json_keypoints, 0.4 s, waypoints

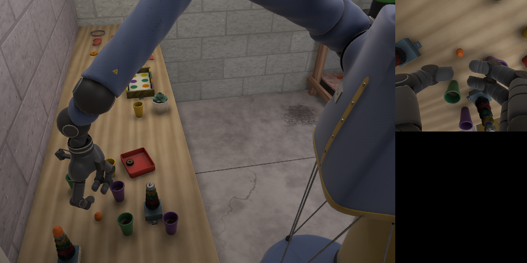R 811 216 847, -1 -1 -100, -19 -98 1, 22, tips 0 -23 159, 15 22 160, -15 21 160. Camera 432 787 1556, 12 -79 -60, -99 -15 1
{"arm": {"points": [811.5, 217.1, 967.4, 814.9, 236.4, 847.1, 806.9, 194.8, 847.7], "thumb": [0.0, -23.4, 158.9], "index": [15.2, 21.6, 159.8], "middle": [-15.2, 21.3, 160.2]}}

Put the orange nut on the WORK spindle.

{"arm": {"points": [818.6, 218.8, 916.7, 809.4, 236.9, 796.6, 828.4, 199.2, 796.9], "thumb": [0.0, -22.9, 159.1], "index": [15.2, 21.1, 160.1], "middle": [-15.2, 20.4, 159.2]}}
